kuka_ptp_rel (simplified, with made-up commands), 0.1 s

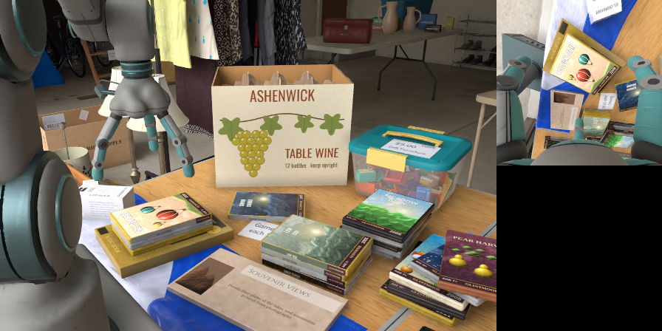R joints -56 4 20 99 0 57 63, 354 378 197, 0 0 -100, 99 -11 0, 184, tips 0 -103 179, 90 52 179, -90 52 179. Camera -41 -441 548, 58 72 -38, 77 -64 -2

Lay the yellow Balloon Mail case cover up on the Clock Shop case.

; hold
